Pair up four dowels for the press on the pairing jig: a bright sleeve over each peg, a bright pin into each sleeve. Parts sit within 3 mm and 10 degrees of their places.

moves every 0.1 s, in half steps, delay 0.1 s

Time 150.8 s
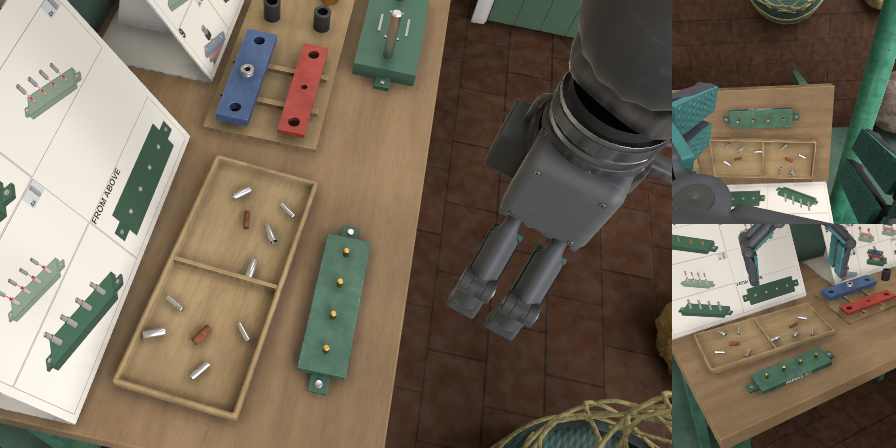C559 R540602311500600500451500413112e633511380

hold
R497504501497502501500
R492508505496506500495
R482520514491514501500
R471534521484522503485
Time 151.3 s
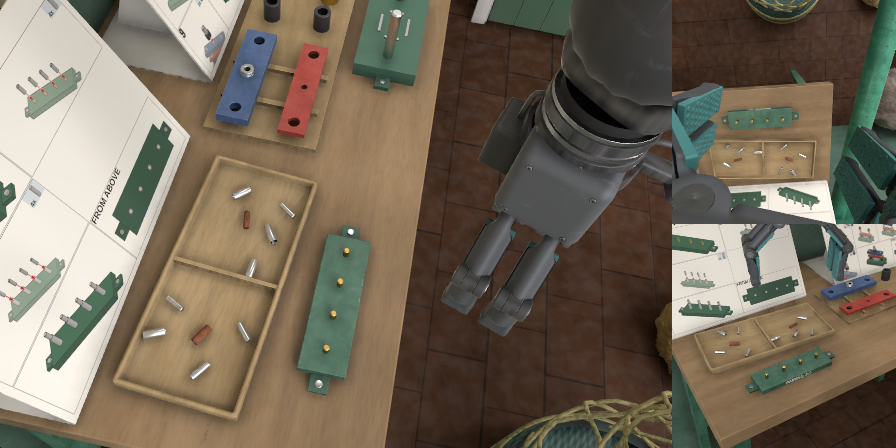C559 R538603311499600498448498415107e632511381

R460550527477528504500
R450560537473534503478e475540555
R444568541470538501500e470550563
R442572540468540501478e469554565
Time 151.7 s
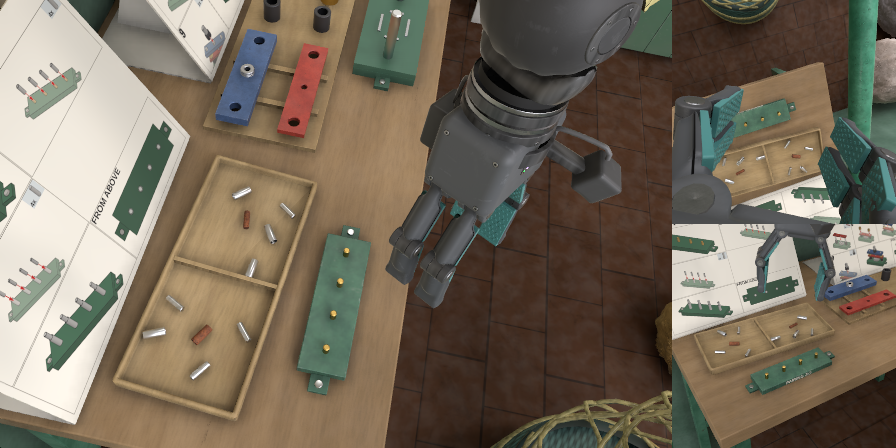C559 R527616319495597478428481433075e627520392

R442570540467540498500e468560567
R442570540467540496482e466568566
R442572540466538494500
R443574538465536491487
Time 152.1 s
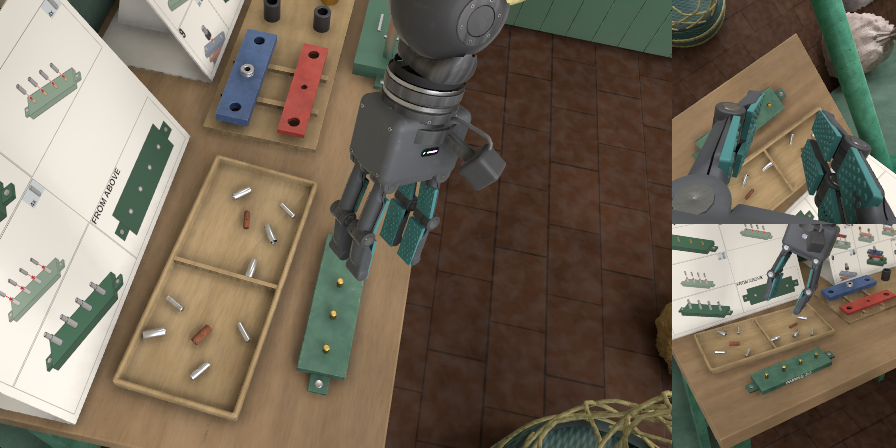C559 R516630327489591460413472459046e621530403

R444574541466536489500
R444574541464534487495
R443572538464532487500e468610567
R443574538463532484500e470618563
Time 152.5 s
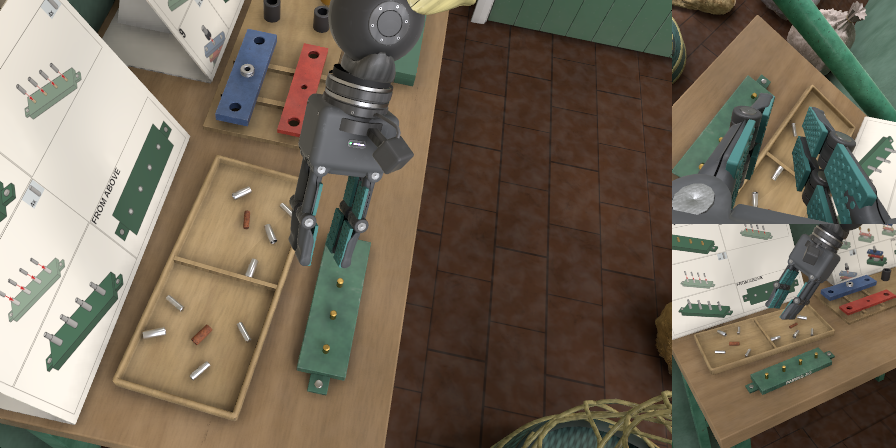C559 R504646335485579441404474491030e613549417

R443572538464530482500e472618556
R445572537464528482500
R449566534466524483500
R457556529471520485500
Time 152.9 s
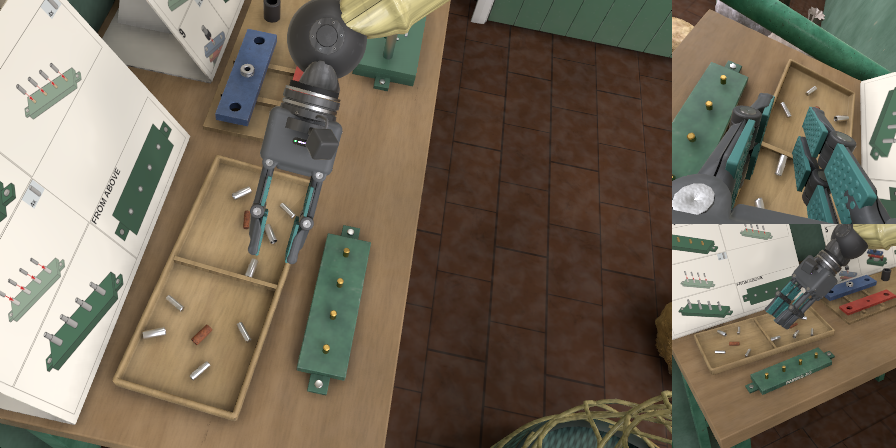C559 R492662343480564426402489517030e606574428

R470542518478514490500
R483526511488508493500
R492514505495504496500
R497504501498502499500
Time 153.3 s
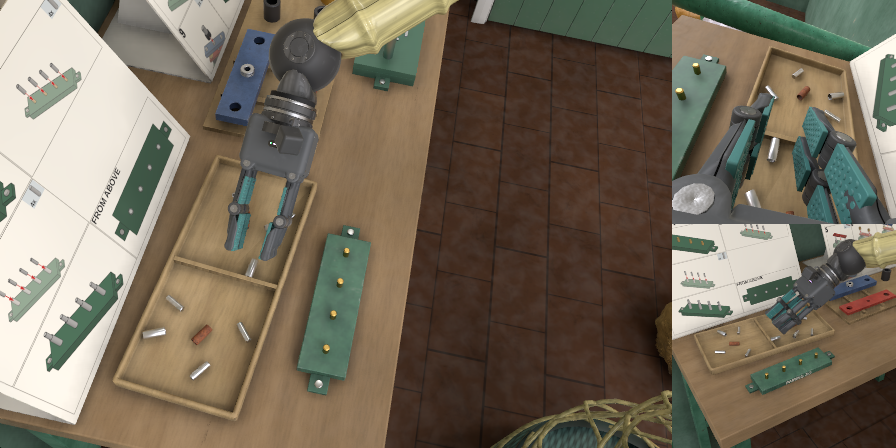C559 R486670347478555419403500526030e603590432

hold
hold
hold
hold
hold
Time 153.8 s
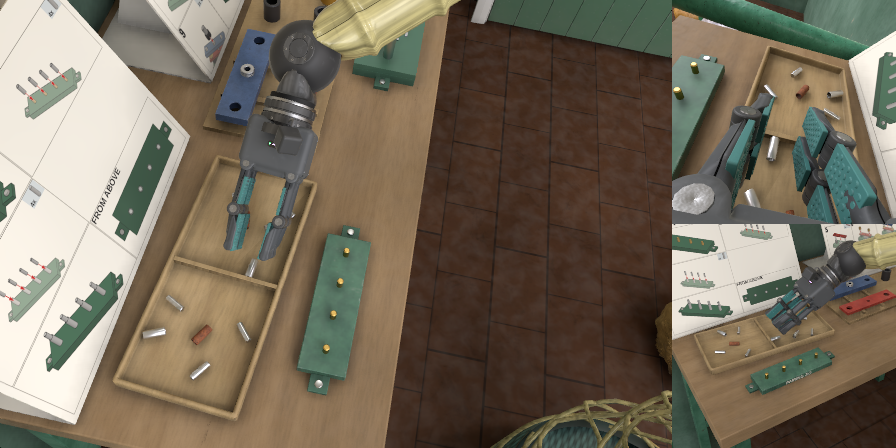C559 R486670347478554419404500526030e603591432

R499498497
hold
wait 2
R500500500500500500491
R502504501
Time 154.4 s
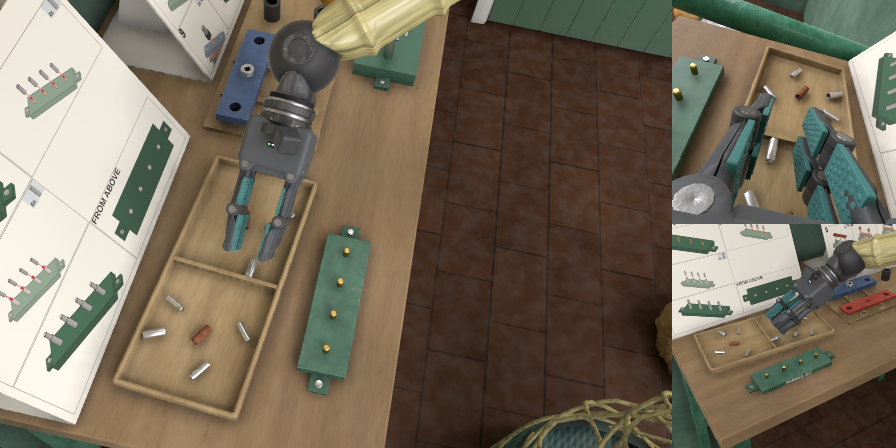C559 R486670347478554419404500526030e603590432

R502510501
R502512501
R501510498
R501510498
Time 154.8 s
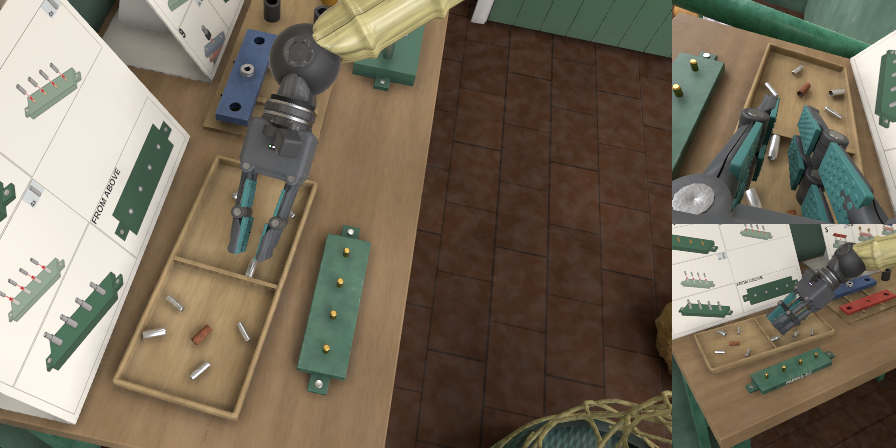C559 R486672347478554419404500526021e602592432

R500510500
R500510500
R500510500
R501510498
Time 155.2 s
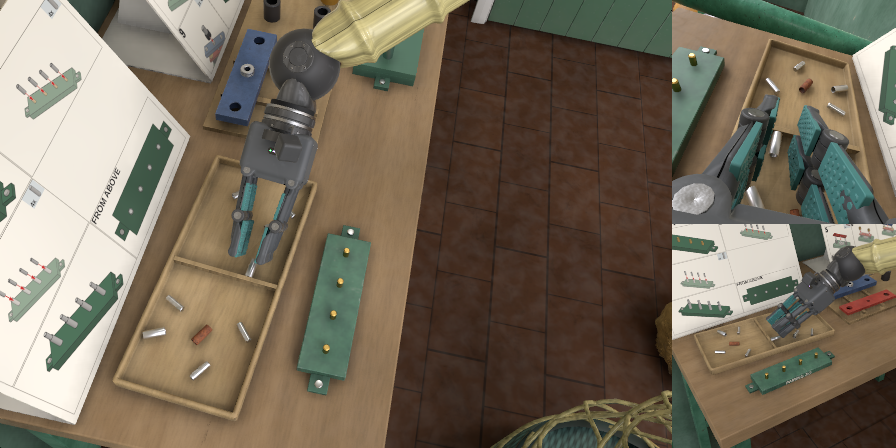C559 R486674347478554419404500526021e602592432

R500510500
R500510500
R500510500
R501510498
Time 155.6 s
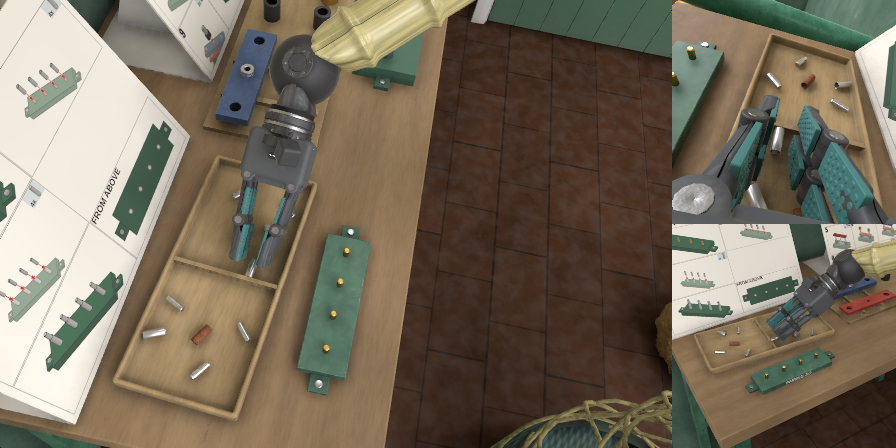C559 R486676347478554419404500526021e602594432

R501510498
R500510500
R498510499e500516504
R500500500e500500500
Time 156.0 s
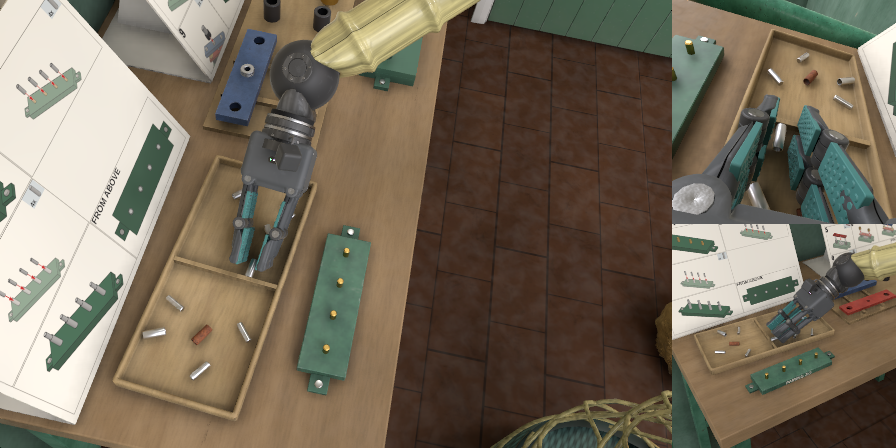C559 R486678347478554419404500526021e601595432

hold
hold
hold
hold
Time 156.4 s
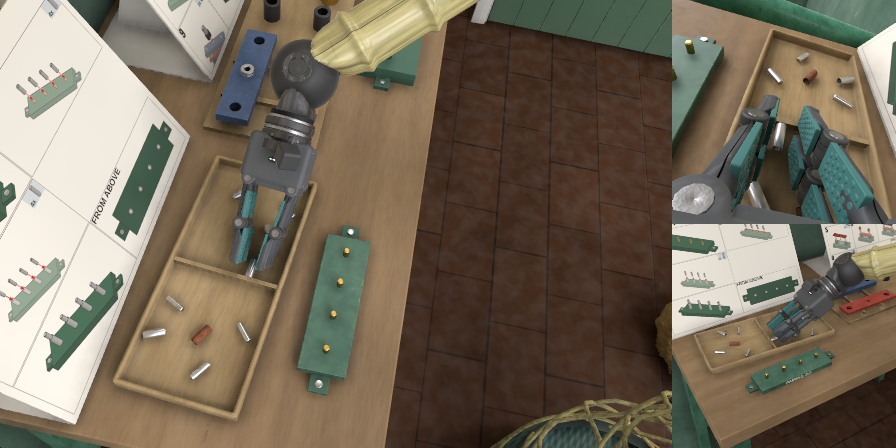C559 R486678347478554419404500526021e601595432

hold
R499500497e498490495
Re489472483
Re486460475
Re483456470
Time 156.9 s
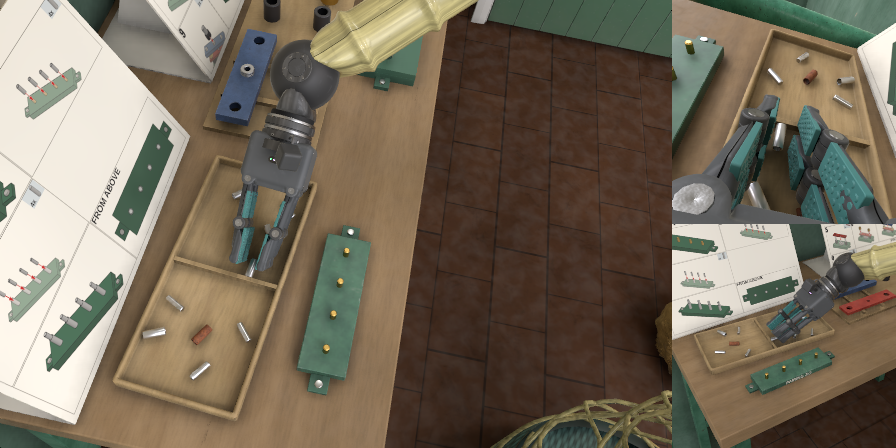C559 R486678347478554419404500526021e601592431

Re484454468
Re484458468
Re484460468
Re483460466
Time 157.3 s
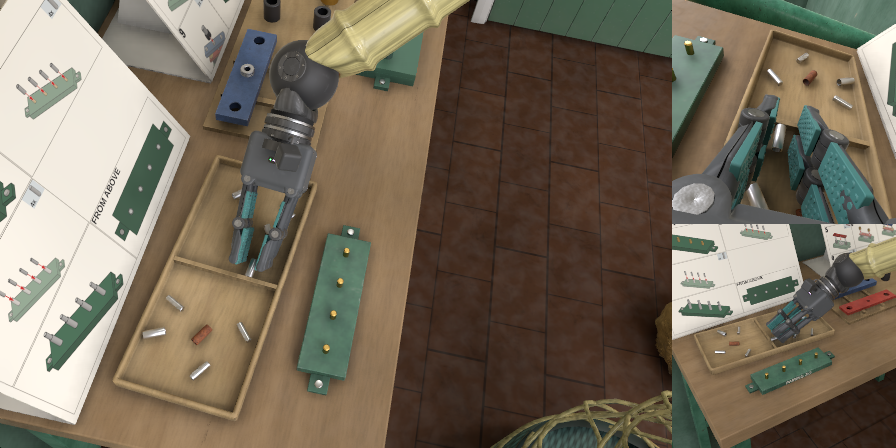C559 R486678347478554419404500526021e597583425

Re482462463
Re481460459
Re482460457
Re480464456
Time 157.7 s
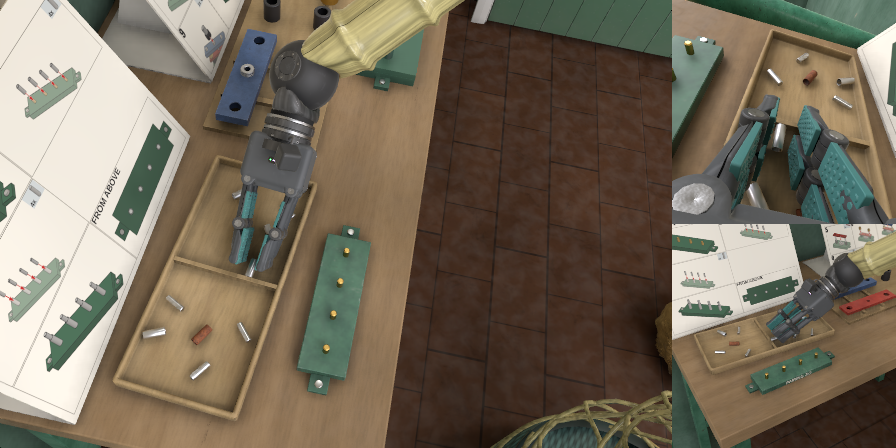C559 R486678347478554419404500526021e593573415

Re479466454
Re480466452
Re479468449
Re478468445
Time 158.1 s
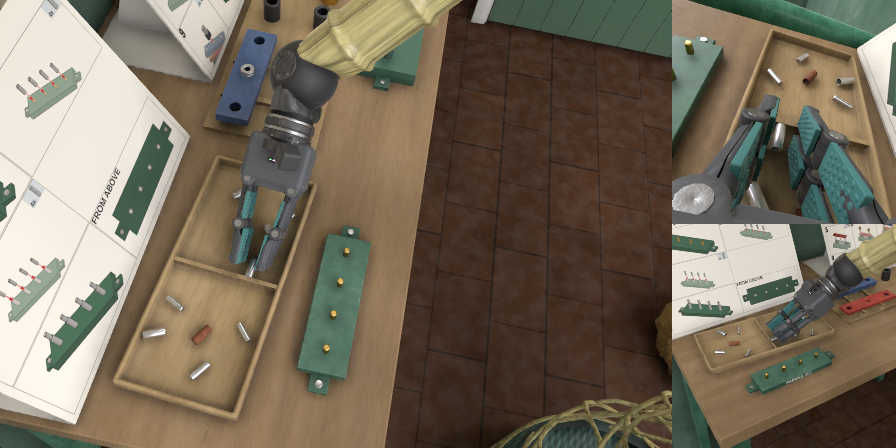C559 R486678347478554419404500526021e589567407

Re476472444
R499498497e477474442
Re478476440
Re477480438
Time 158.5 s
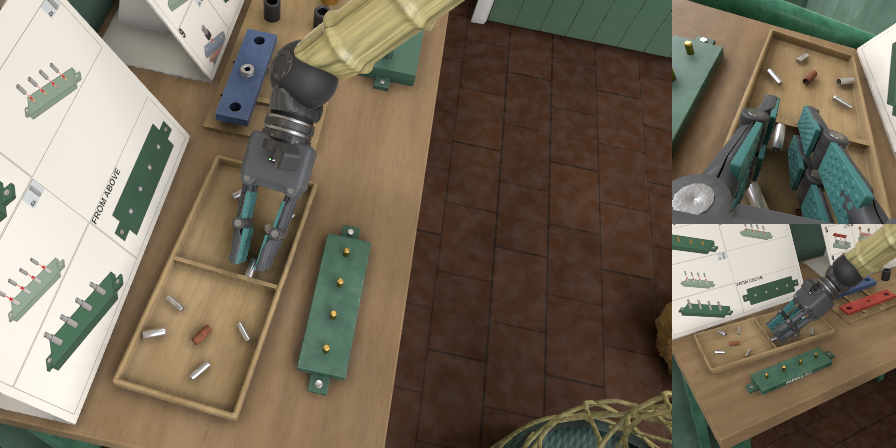C559 R486678347478554419404500526021e585561395

Re475482435
Re474486432
Re475490431
R500500500500500500479e478494438
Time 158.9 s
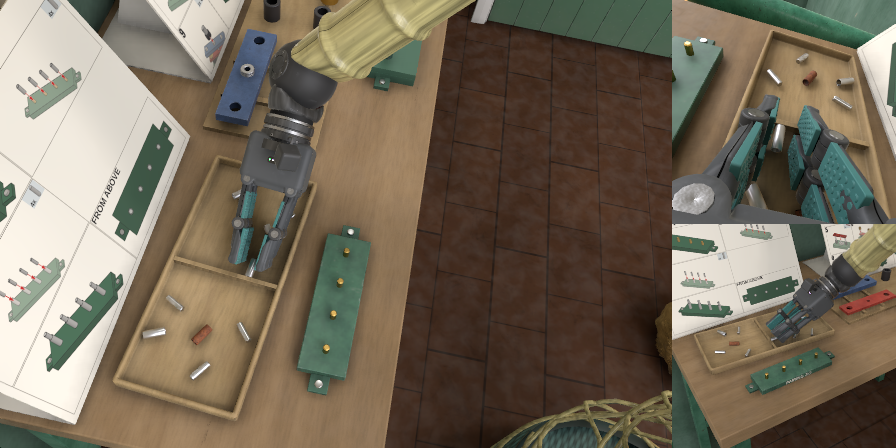C559 R486678347478555419404500526021e578557378

Re487498465
R500502500
hold
hold
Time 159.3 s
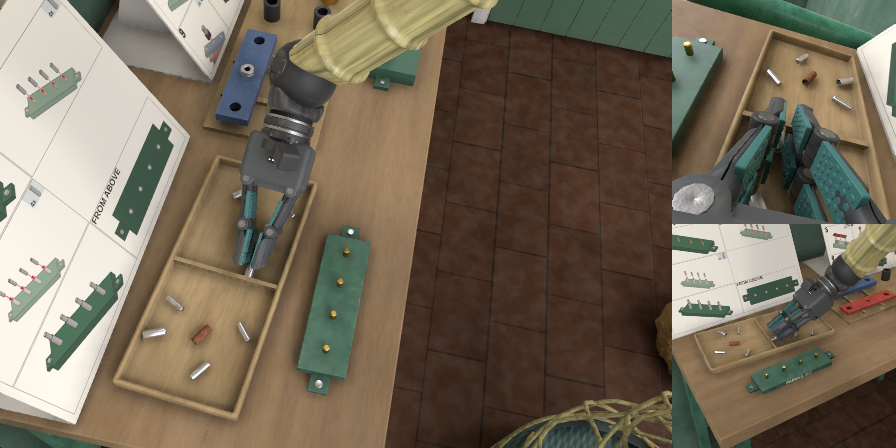C559 R486678347478554419403500526009e577556373

hold
R501498498
R501484498
R503472499503498503500
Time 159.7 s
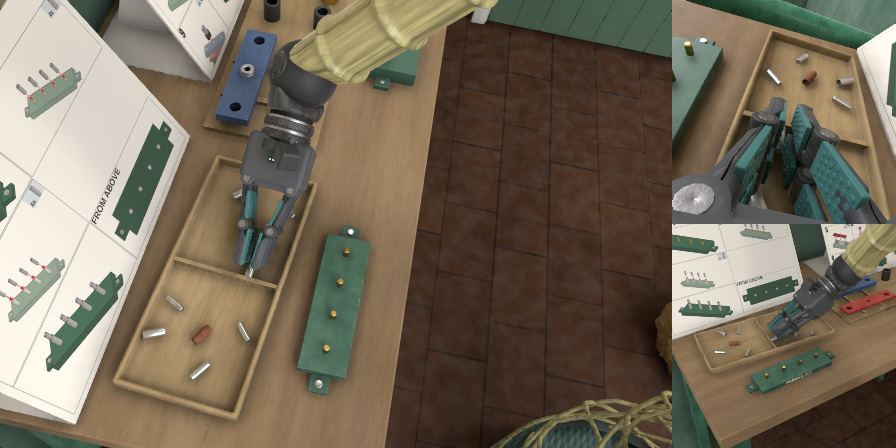C559 R486678347478554419404501526009e577556373

R510472497511496515500
R519476496520492527500e527450480
R528480494531486535500e536438473
R534482489541480543500e545432472
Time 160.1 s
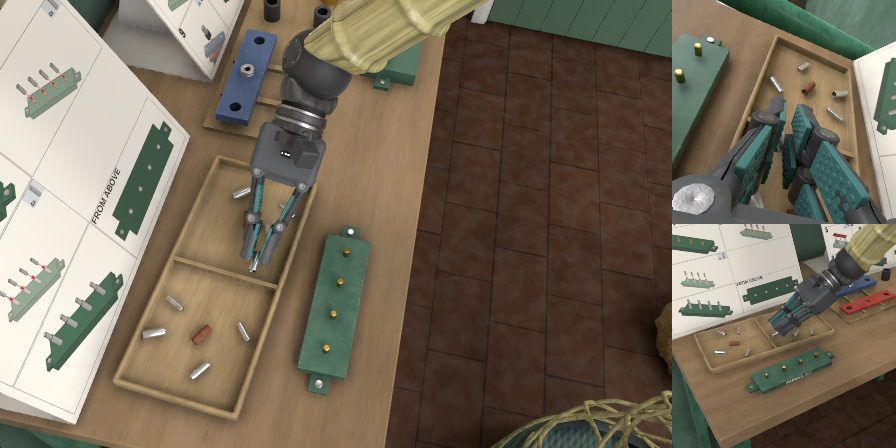C559 R489672347474559424404484521009e581549371

R538484489547476546500e549430472
R540486491549474544500e551432472
R538490491551472541500
R538492491554470538500
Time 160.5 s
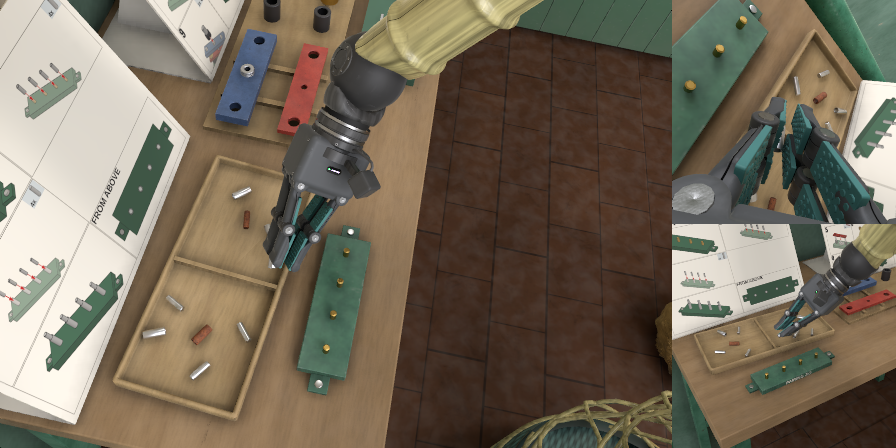C559 R497669345463573442414450492009e591534366

R540492490557468535500
R541494488556468532500
R538496489558466528500
R538498491560464523500
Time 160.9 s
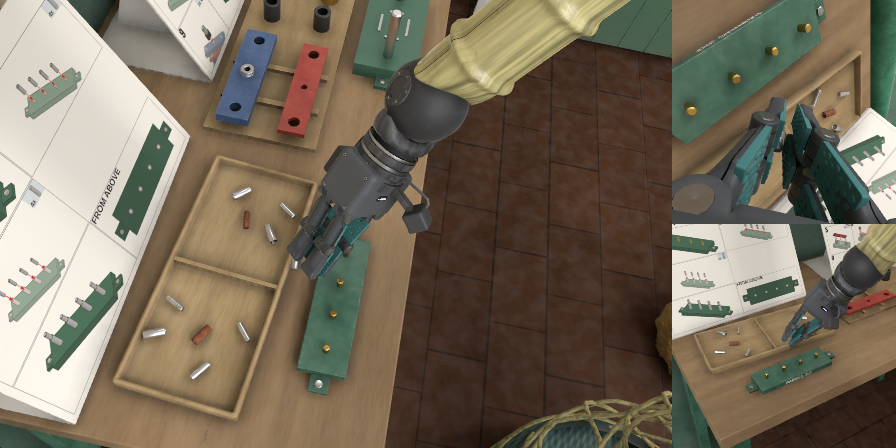C559 R506668342454582465436442450009e602524365

R538498491559464518500
R539500487560464516500
R536502490560464512500
R533504491557466507500e501476425
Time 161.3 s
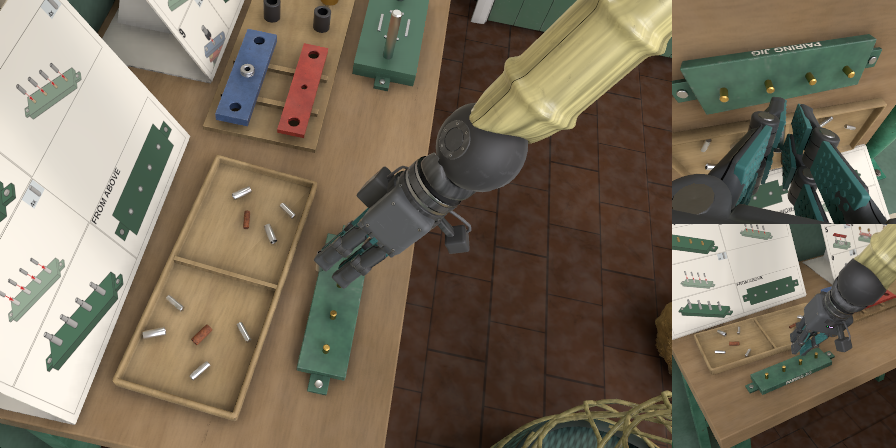C559 R514667340448585489462466414009e610520370

R528506487550472504500e495480412
R523510491538480502500e491486417
R513512499523488500500e489496444
R506512500513494501500e490502475
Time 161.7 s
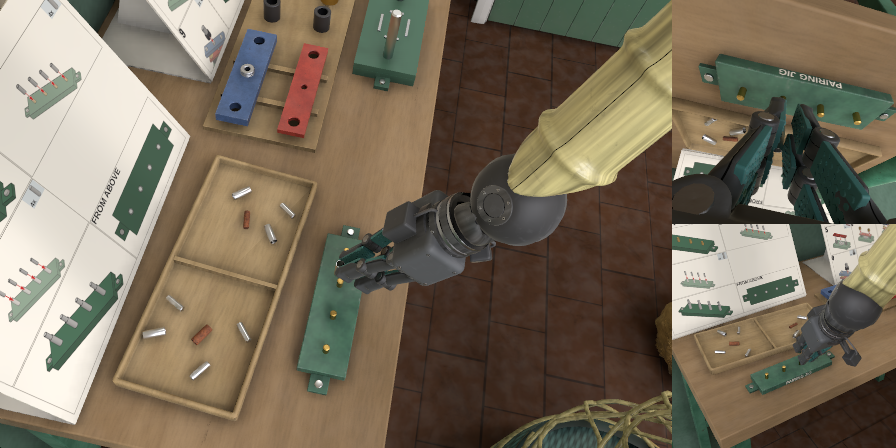C559 R520669339446584508480496402009e609516354

Re495502490
hold
hold
hold
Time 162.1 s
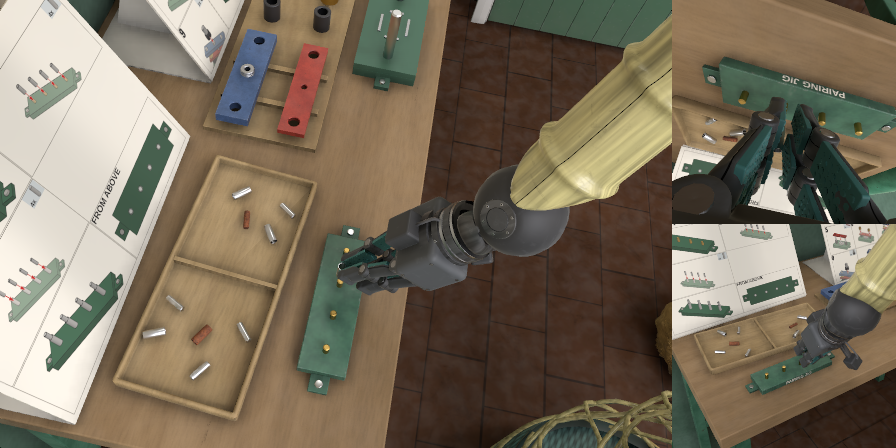C559 R520670339446584510482500402009e608516351

R500506500
R500510500
R500512500
R499512502e491510514
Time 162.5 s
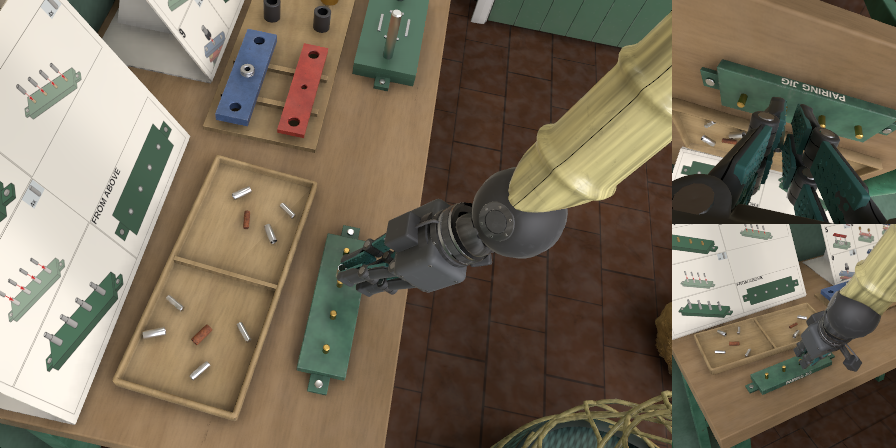C559 R520671339446584510482500402009e607517352

R500512500e491510514
R500510500e491508512
R500508500e492506510
R500508500e494506511
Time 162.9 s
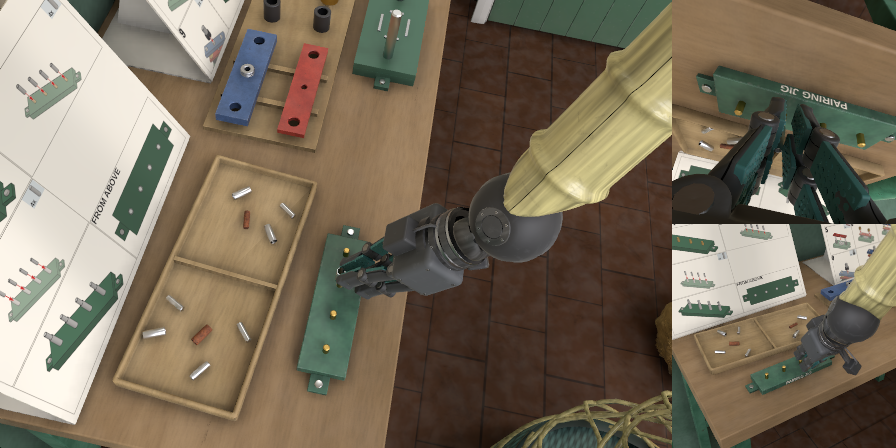C559 R520674339446584510482500402009e605519355

R501510498e493508508
R500512500e492508503
R500500500e502496490
Re502494484
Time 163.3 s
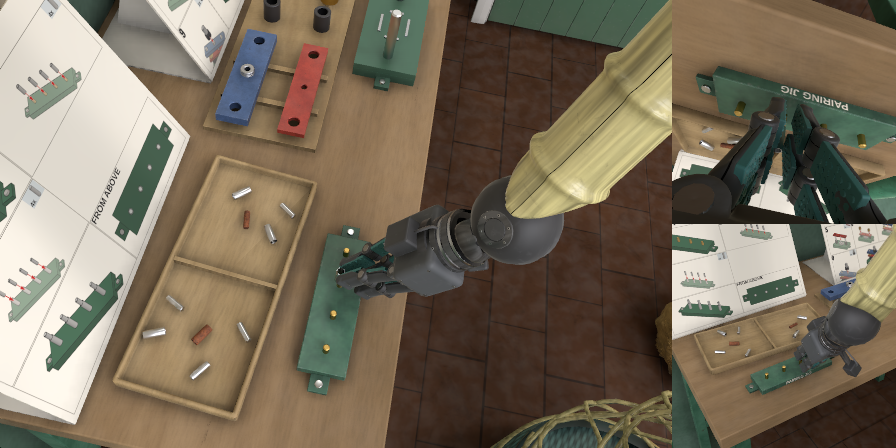C559 R520674339445583510482500402009e605520357

hold
hold
hold
hold
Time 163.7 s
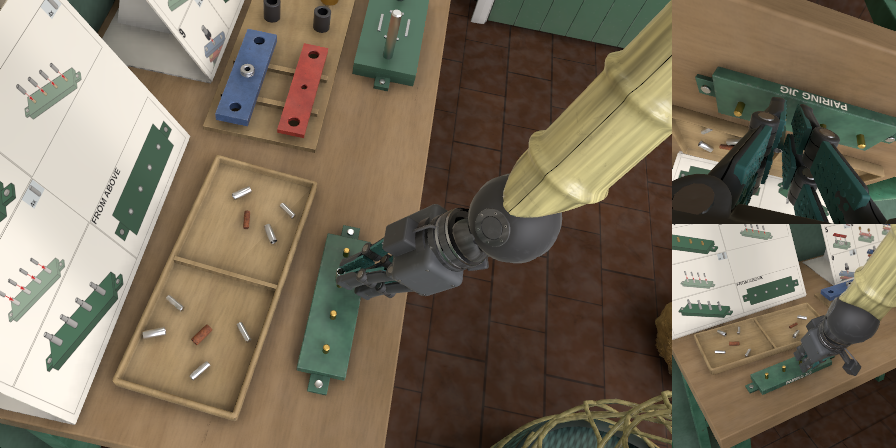C559 R520674339446584510482500402009e604520356

R501498498
R501496498
R500496500
R499498502
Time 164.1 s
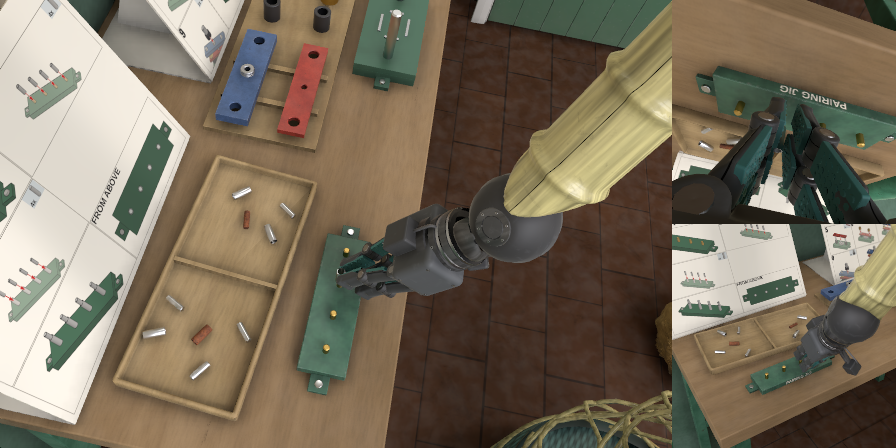C559 R520674339446584510482500402009e605519355

R499502502
R499506502
hold
hold
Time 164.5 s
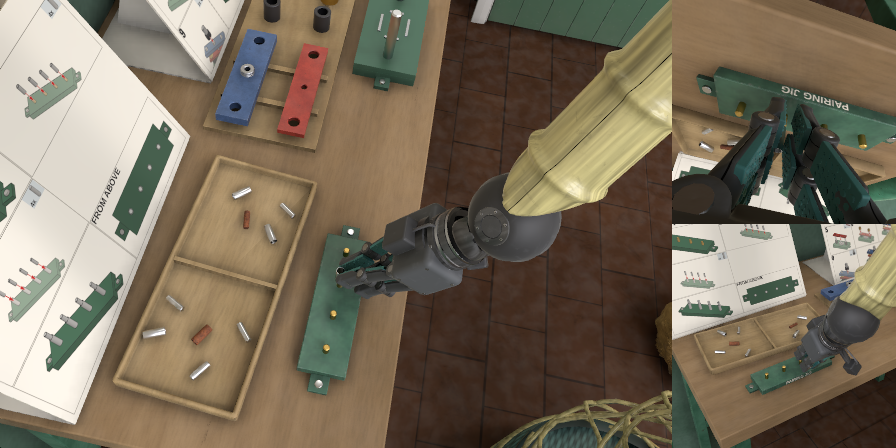C559 R520674339446584510482500402009e604520356

R500502500501500498500
R500504500
hold
R500506500
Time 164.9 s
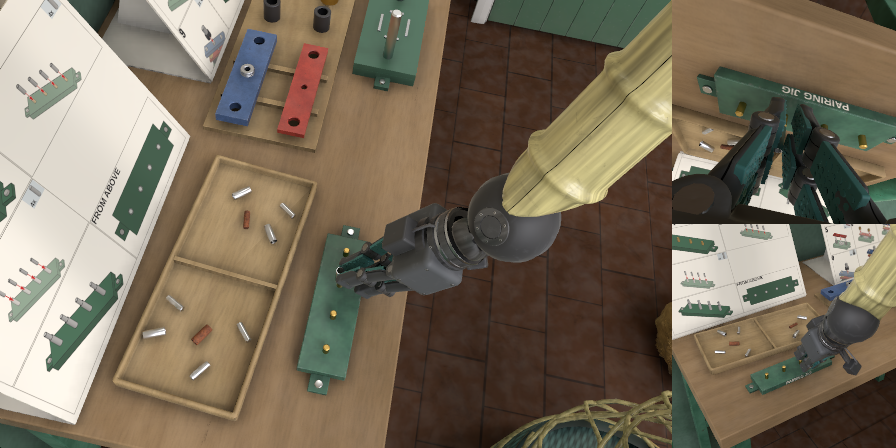C559 R520674339446584510482500402009e604519355

R500508500
R500512500
R500500500500500500500
R500500500499500497500
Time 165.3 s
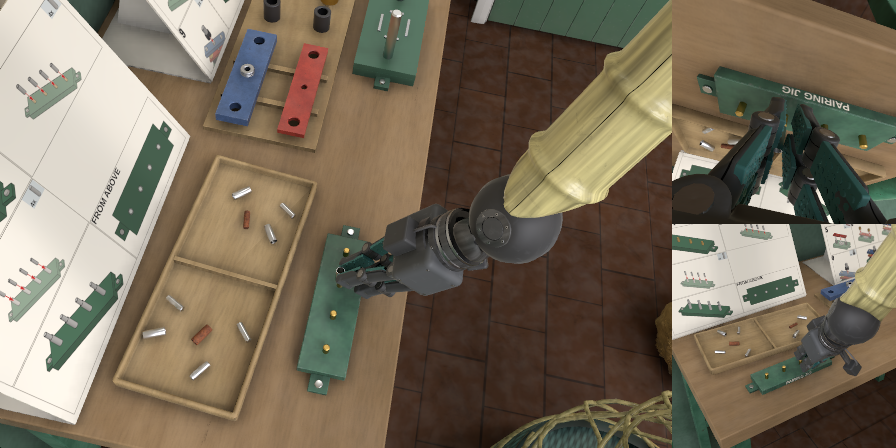C559 R520674339445583510482500402009e604520357

hold
hold
hold
R500500500
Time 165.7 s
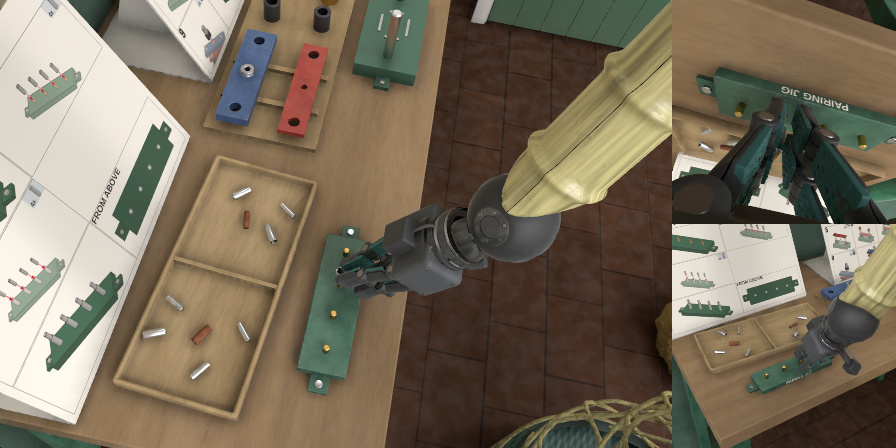C559 R520674339446584510482500402009e604519355

hold
R501498498
R500494500500498500500
R500494500
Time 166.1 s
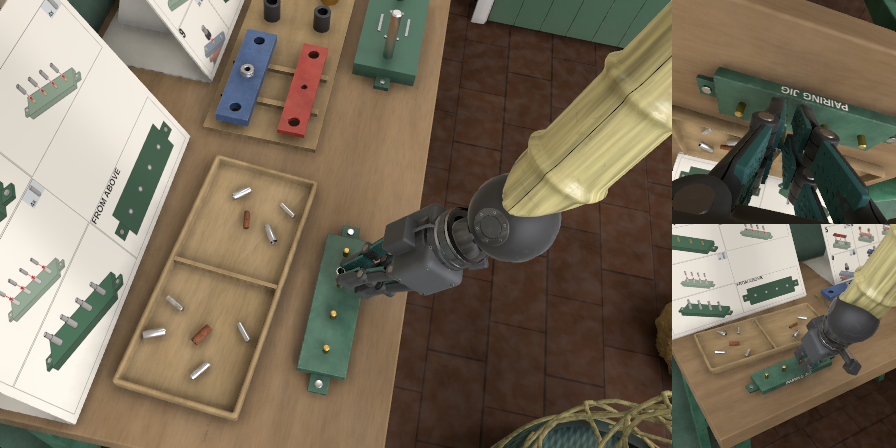C559 R520674339446584510482500402009e605519355

R498498499
R497502497
R499506497
hold
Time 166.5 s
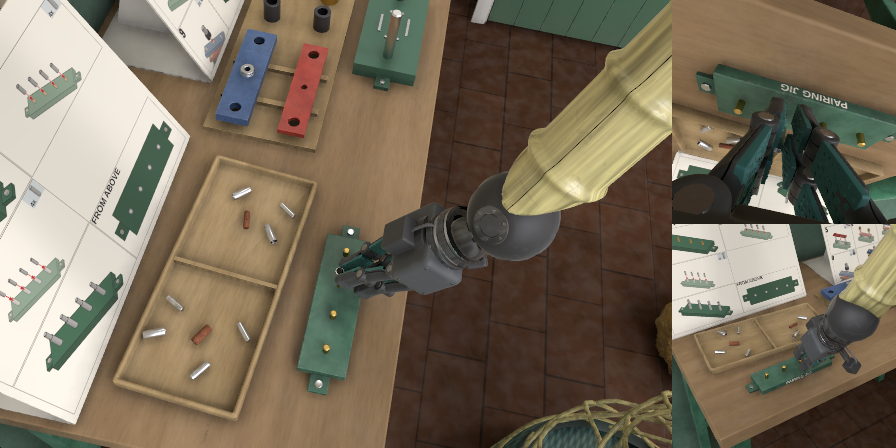C559 R520674339446584509483500401009e605519354

R500502500
hold
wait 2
R500498500
R500496500
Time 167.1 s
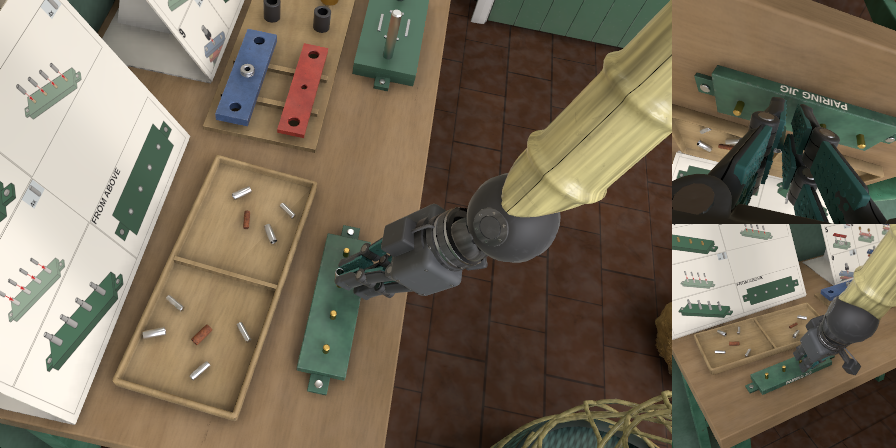C559 R520674339446584509483500402009e604520355

R502496501
R504498500
R504502500
R502506501
